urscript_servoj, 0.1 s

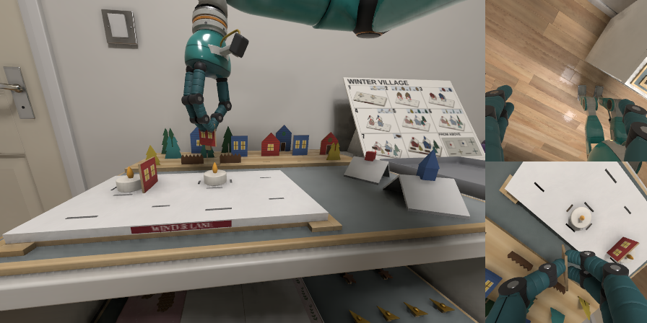R joints 118 76 -71 112 107 -91 -42, 470 -182 119, -2 7 -100, -29 95 7, 0, tips 0 -8 144, 12 6 146, -12 6 146. L joints 129 96 -72 115 -64 104 -38, 423 303 210, -1 0 -100, 0 -100 0, 126, tips 0 75 145, 12 -74 147, -12 -74 147. Torso joints 356. Base. Head -34 14. Camera 169 -53 127, 80 -55 -25, -57 -82 0
servoj([2.0578, 1.3231, -1.2407, 1.9623, 1.8682, -1.5822, -0.7405]) # right
rq_move(255) # right
set_thumb([0.000, -0.008, 0.144]) # right
set_index([0.012, 0.006, 0.146]) # right
set_middle([-0.012, 0.006, 0.146]) # right
servoj([2.2566, 1.6696, -1.2622, 2.0015, -1.1244, 1.8107, -0.6699]) # left
rq_move(0) # left
set_thumb([0.000, 0.075, 0.145]) # left
set_index([0.012, -0.074, 0.147]) # left
set_middle([-0.012, -0.074, 0.147]) # left
set_torso([0.356])
set_base([0.000, 0.000, 0.0000])
set_head([-0.6013, 0.2486])

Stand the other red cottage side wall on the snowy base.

servoj([2.1478, 1.1612, -1.2736, 1.9395, 1.8631, -1.5561, -0.2661]) # right
set_thumb([0.000, 0.018, 0.127]) # right
set_index([0.012, -0.015, 0.134]) # right
set_middle([-0.012, -0.016, 0.134]) # right
servoj([2.2609, 1.6707, -1.2594, 1.9993, -1.1220, 1.8143, -0.6702]) # left
set_torso([0.354])
